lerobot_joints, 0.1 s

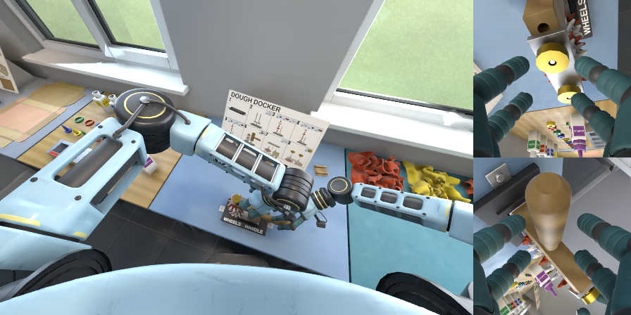R joints 54 66 -101 105 133 -46 -148, 288 -135 101, -27 78 -57, -74 21 64, 42, tips 18 -29 131, 19 29 131, -19 29 131, -19 -28 131. L joints 88 -6 -108 104 -102 95 -104, 313 -33 191, 22 31 -93, -82 57 0, 36, tips 19 26 131, 19 -26 131, -19 -26 131, -19 26 131. Torso joints 816. Base. Camera 125 2 704, 56 4 -83, 6 -100 0
{"right_j1.pos": 54.2, "right_j2.pos": 65.6, "right_j3.pos": -101.0, "right_j4.pos": 105.1, "right_j5.pos": 133.4, "right_j6.pos": -46.5, "right_j7.pos": -148.5, "right_grip.pos": 37, "right_thumb_x.pos": 18.2, "right_thumb_y.pos": -29.3, "right_thumb_z.pos": 130.9, "right_index_x.pos": 18.6, "right_index_y.pos": 28.6, "right_index_z.pos": 131.4, "right_middle_x.pos": -18.6, "right_middle_y.pos": 28.5, "right_middle_z.pos": 131.2, "right_ring_x.pos": -18.6, "right_ring_y.pos": -28.0, "right_ring_z.pos": 131.4, "left_j1.pos": 88.2, "left_j2.pos": -5.6, "left_j3.pos": -108.0, "left_j4.pos": 104.1, "left_j5.pos": -101.7, "left_j6.pos": 94.6, "left_j7.pos": -103.6, "left_grip.pos": 32, "left_thumb_x.pos": 18.7, "left_thumb_y.pos": 25.9, "left_thumb_z.pos": 131.4, "left_index_x.pos": 18.6, "left_index_y.pos": -26.5, "left_index_z.pos": 130.7, "left_middle_x.pos": -18.6, "left_middle_y.pos": -26.0, "left_middle_z.pos": 131.2, "left_ring_x.pos": -18.6, "left_ring_y.pos": 25.9, "left_ring_z.pos": 131.1, "t1.pos": 815.5, "forward.pos": 0.0, "left.pos": 0.0, "turn_left.pos": 0.0}

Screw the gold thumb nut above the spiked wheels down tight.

{"right_j1.pos": 55.0, "right_j2.pos": 66.5, "right_j3.pos": -100.4, "right_j4.pos": 105.2, "right_j5.pos": 133.7, "right_j6.pos": -48.1, "right_j7.pos": -148.1, "right_grip.pos": 30, "right_thumb_x.pos": 18.2, "right_thumb_y.pos": -25.3, "right_thumb_z.pos": 130.9, "right_index_x.pos": 18.6, "right_index_y.pos": 25.6, "right_index_z.pos": 131.4, "right_middle_x.pos": -18.6, "right_middle_y.pos": 25.5, "right_middle_z.pos": 131.2, "right_ring_x.pos": -18.6, "right_ring_y.pos": -26.0, "right_ring_z.pos": 131.4, "left_j1.pos": 88.7, "left_j2.pos": -4.1, "left_j3.pos": -105.3, "left_j4.pos": 102.5, "left_j5.pos": -97.8, "left_j6.pos": 97.2, "left_j7.pos": -98.1, "left_grip.pos": 32, "left_thumb_x.pos": 18.8, "left_thumb_y.pos": 25.9, "left_thumb_z.pos": 131.4, "left_index_x.pos": 18.6, "left_index_y.pos": -25.6, "left_index_z.pos": 131.5, "left_middle_x.pos": -18.6, "left_middle_y.pos": -26.0, "left_middle_z.pos": 130.4, "left_ring_x.pos": -18.6, "left_ring_y.pos": 24.9, "left_ring_z.pos": 131.1, "t1.pos": 815.6, "forward.pos": 0.0, "left.pos": 0.0, "turn_left.pos": 0.0}
